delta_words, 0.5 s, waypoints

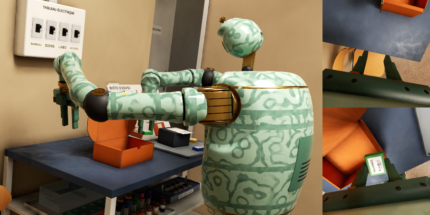R -29 316 1544, 2 100 0, 81 -1 59, 41. L -290 275 1305, 9 99 14, 83 1 -56, 40. Base. Camera 1317, 2 14 99, 99 -12 0

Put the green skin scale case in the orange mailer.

R left 95 down 12 near 98 ccw 22 tipleft 1 close 8 L right 0 tipaway 0 B500500500
